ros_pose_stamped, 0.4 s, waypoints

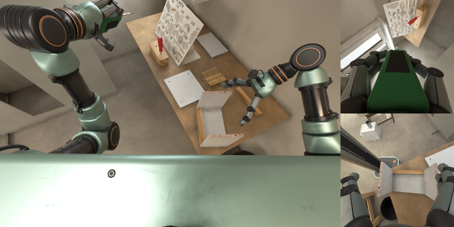R 381 -232 314, -19 63 -75, 98 12 -15, 126, tips 0 -90 136, 12 89 137, -12 90 137. L 554 180 521, 87 -23 -44, -17 68 -71, 35, tips 0 26 145, 12 -26 146, -12 -26 146. Base. Camera 114 -1 786, 42 0 -91, 1 -100 0
right_pose: {position: {x: 0.3811, y: -0.2321, z: 0.3137}, orientation: {x: -0.638, y: -0.685, z: -0.176, w: 0.305}}
right_gripper: {position: 0.1261}
right_thumb: {thumb_x: 0.0000, thumb_y: -0.0901, thumb_z: 0.1359}
right_index: {index_x: 0.0115, index_y: 0.0888, index_z: 0.1372}
right_middle: {middle_x: -0.0115, middle_y: 0.0895, middle_z: 0.1372}
left_pose: {position: {x: 0.5536, y: 0.1797, z: 0.5210}, orientation: {x: -0.269, y: 0.803, z: -0.294, w: 0.442}}
left_gripper: {position: 0.0349}
left_thumb: {thumb_x: 0.0000, thumb_y: 0.0258, thumb_z: 0.1447}
left_index: {index_x: 0.0115, index_y: -0.0264, index_z: 0.1460}
left_middle: {middle_x: -0.0115, middle_y: -0.0258, middle_z: 0.1458}
base: {forward: 0.0000, left: 0.0000, turn_left: 0.000}

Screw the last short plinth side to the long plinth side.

right_pose: {position: {x: 0.3812, y: -0.2318, z: 0.3137}, orientation: {x: -0.638, y: -0.685, z: -0.176, w: 0.305}}
right_thumb: {thumb_x: 0.0000, thumb_y: -0.0905, thumb_z: 0.1352}
right_index: {index_x: 0.0115, index_y: 0.0892, index_z: 0.1369}
right_middle: {middle_x: -0.0115, middle_y: 0.0894, middle_z: 0.1373}
left_pose: {position: {x: 0.5535, y: 0.1801, z: 0.5216}, orientation: {x: -0.270, y: 0.804, z: -0.293, w: 0.442}}
left_gripper: {position: 0.0203}
left_thumb: {thumb_x: 0.0000, thumb_y: -0.0163, thumb_z: 0.1216}
left_index: {index_x: 0.0115, index_y: 0.0054, index_z: 0.1339}
left_middle: {middle_x: -0.0115, middle_y: 0.0111, middle_z: 0.1269}
base: {forward: 0.0001, left: 0.0002, turn_left: -0.001}
